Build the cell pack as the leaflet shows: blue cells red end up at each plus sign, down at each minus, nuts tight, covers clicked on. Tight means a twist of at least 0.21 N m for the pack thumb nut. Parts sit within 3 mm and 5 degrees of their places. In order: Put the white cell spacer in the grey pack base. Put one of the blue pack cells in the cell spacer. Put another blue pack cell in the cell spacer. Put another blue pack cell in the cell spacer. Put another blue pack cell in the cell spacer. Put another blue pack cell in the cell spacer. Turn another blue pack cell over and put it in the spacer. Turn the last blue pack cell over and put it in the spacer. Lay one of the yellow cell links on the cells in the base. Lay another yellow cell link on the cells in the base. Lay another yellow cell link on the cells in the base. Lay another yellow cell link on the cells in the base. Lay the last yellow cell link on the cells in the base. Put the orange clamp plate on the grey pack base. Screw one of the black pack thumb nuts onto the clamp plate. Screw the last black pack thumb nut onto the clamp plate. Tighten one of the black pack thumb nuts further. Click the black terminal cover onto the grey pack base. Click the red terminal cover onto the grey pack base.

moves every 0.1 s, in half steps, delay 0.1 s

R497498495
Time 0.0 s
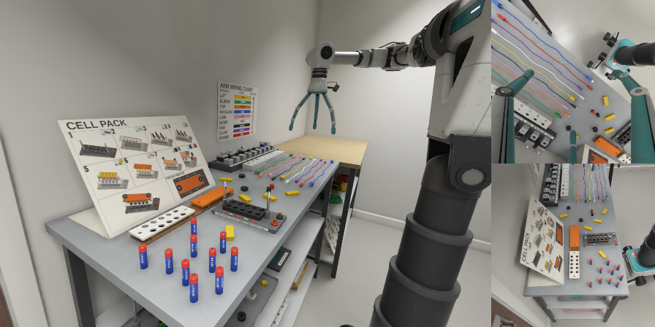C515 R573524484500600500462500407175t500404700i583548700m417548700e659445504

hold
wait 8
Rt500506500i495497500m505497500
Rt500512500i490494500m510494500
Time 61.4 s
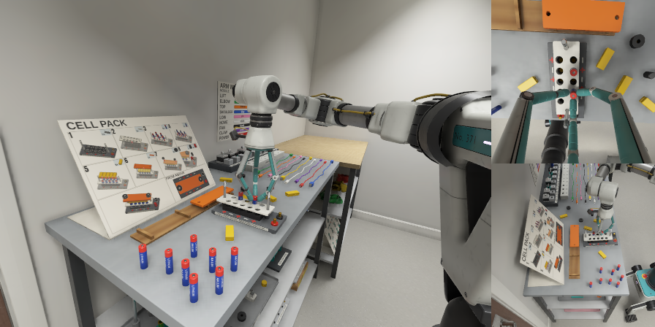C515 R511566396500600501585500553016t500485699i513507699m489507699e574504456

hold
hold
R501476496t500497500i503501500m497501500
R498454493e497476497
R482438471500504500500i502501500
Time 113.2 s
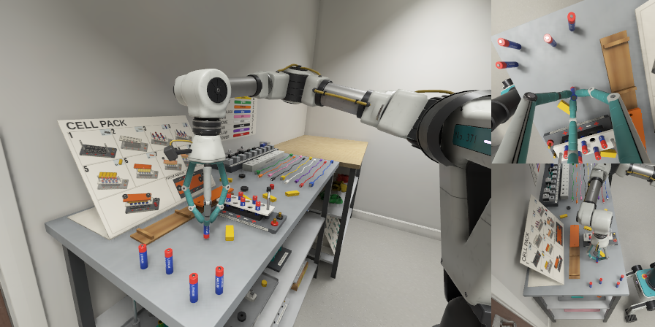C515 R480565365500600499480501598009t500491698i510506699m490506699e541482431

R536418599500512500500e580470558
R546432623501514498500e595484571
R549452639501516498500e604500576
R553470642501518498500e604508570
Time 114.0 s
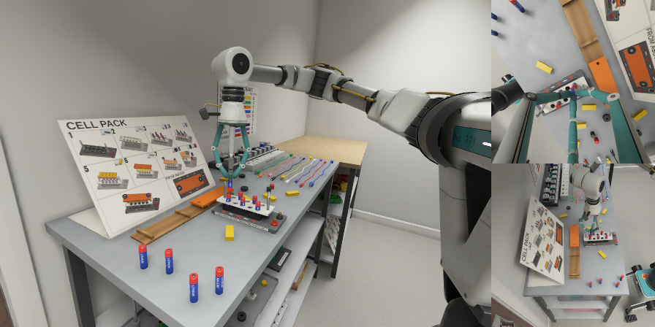C515 R493551400500600499495501600009t500491698i510506699m490506699e567480449

R507532513
hold
hold
hold
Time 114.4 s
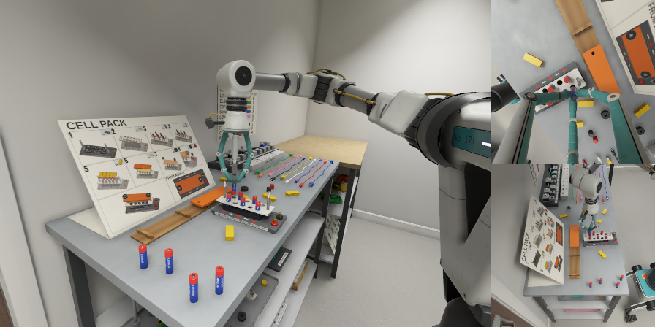C515 R495557405500600500497500600008t500491698i510506699m490506699e570483452

hold
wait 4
R499498496504500499500
R500500494506500500500
R498500493508500500500
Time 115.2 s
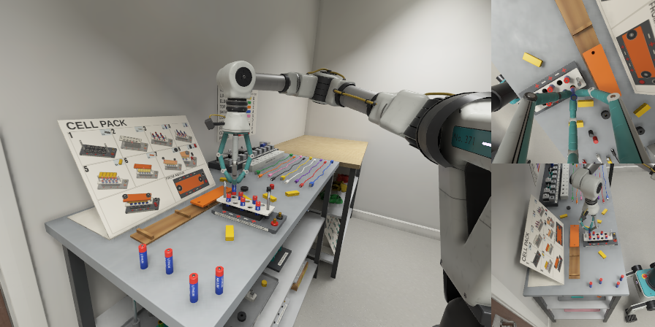C515 R495557405500600501497499600008t500491698i510506699m490506699e570483452

R500500494508500500500
R500500494509500499500
R500502494
R502506494
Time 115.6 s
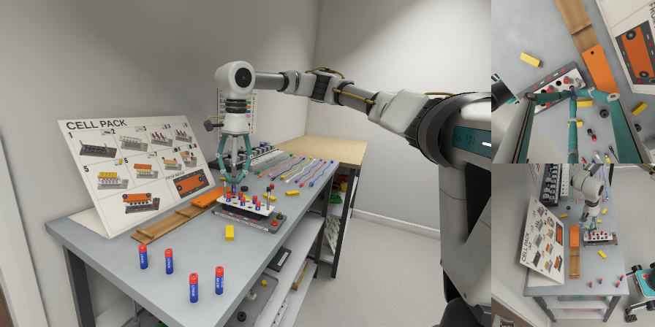C515 R494558405501600506497494600008t500491698i510506699m490506699e567482450

R501510496
R503512497
R501514498
R501514498t500510497m518492493
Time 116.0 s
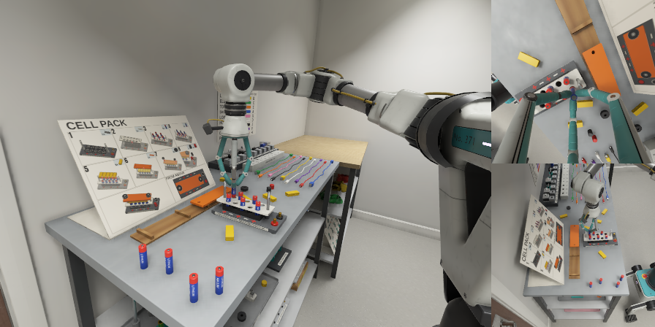C515 R494559404501600507497494600008t500491698i510506699m490506699e566482450

R501514498
R501512496
R501512496
R501512496
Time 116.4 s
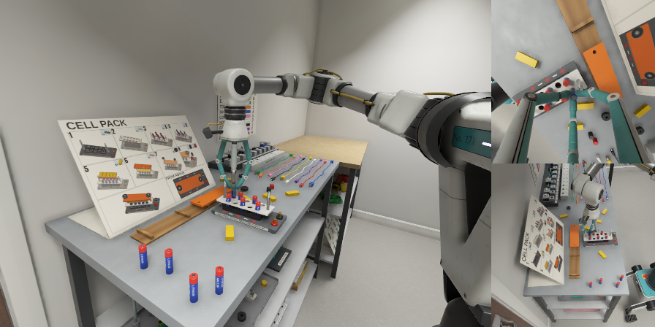C515 R494562404501600507497493600009t500491699i510506699m490506699e566484450

R501512498e501502503
R501512498
R501510498
hold
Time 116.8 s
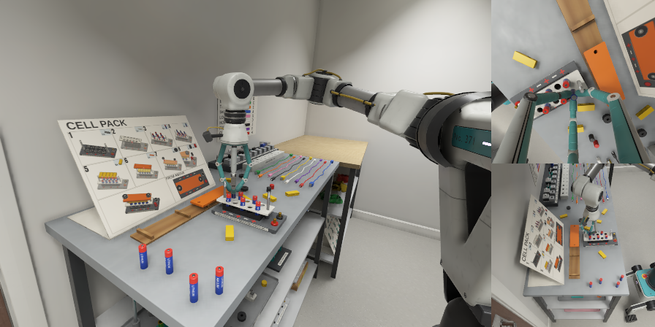C515 R494564404501600507497493600009t500491699i510506699m490506699e566484450

hold
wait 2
Rt500505499i491496497m509496497
Rt500500499i500500501m500500501
Rt500499500i501500500m499500500
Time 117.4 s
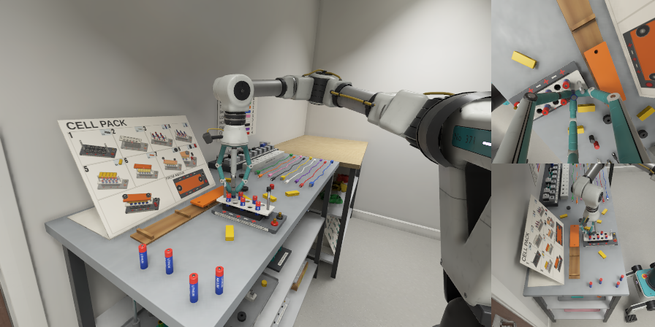C515 R494565404501600507497494600010t500490699i510506699m490506699e566484450

Rt500498500i501501500m499501500
Rt500498500i501501499m499501499
Rt500498500i502501499m498501499
hold
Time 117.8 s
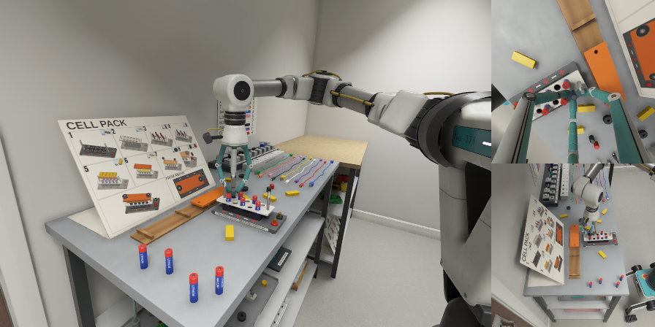C515 R494565404501600507497494600014t500488699i512507699m488507700e566484450

Rt500498500i501500500
Rt500497501m499501501
Ri500500501
hold
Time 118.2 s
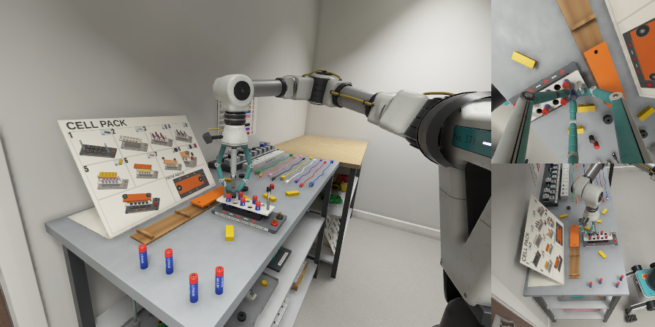C515 R494565404501600507497494600019t500485699i514508699m486508699e566484450

hold
hold
R501472496
R500446494
R491422476495506496500
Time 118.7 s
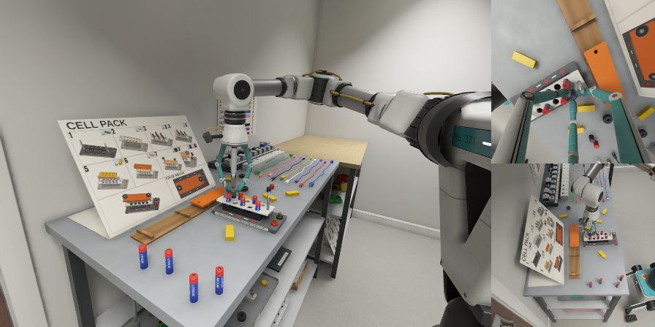C515 R494564404501600506497494600019t500484700i514508700m486508700e566484450

R481418452490514493500
R461436417481524486500i501500500
R447456387475534480500e413494444
R436480367470540476500e401508436
